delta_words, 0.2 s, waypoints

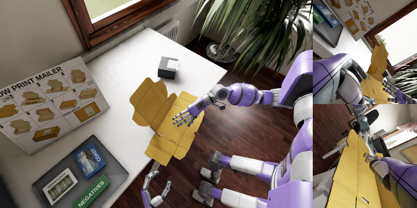R 175 729 376, -50 85 14, -65 -26 -71, 29, tips 55 104 74, 27 143 97, 4 153 102, -18 145 98. L 41 676 53, 63 0 77, 77 -10 -63, 47, tips 15 -16 125, 21 -77 125, 4 -77 125, -13 -78 122. Base. Camera 1464, 2 85 52, 100 -3 0

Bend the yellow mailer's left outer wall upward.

R right 1 down 2 away 7 tipnear 6 ccw 1 tipright 7 close 1t500499500i500499500m500500500r500500500 L right 0t500500500i500500500m500500500r500500500 B500500500
